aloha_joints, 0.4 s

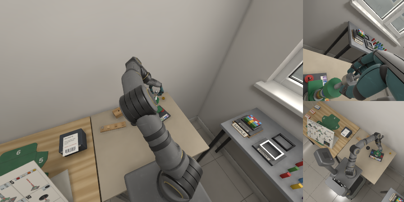R joints -28 40 -44 78 -10 85 114, 486 -112 237, 1 -4 -100, -55 -84 3, 25, tips 14 19 105, 19 58 106, 3 56 105. Torso joints 579. Base. Camera 13 127 750, 62 -27 -74, -40 -92 0
[-0.492, 0.699, -0.773, 1.365, -0.167, 1.482, 1.986, 0.31, 0.014, 0.019, 0.105, 0.019, 0.058, 0.106, 0.003, 0.056, 0.105, 0.579, 0.000, 0.000, 0.000]

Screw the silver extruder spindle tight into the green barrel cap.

[-0.653, 0.271, -0.774, 1.895, -0.577, 0.808, 1.504, 0.41, 0.013, 0.017, 0.105, 0.018, 0.062, 0.106, 0.003, 0.062, 0.105, 0.579, 0.000, 0.000, 0.000]
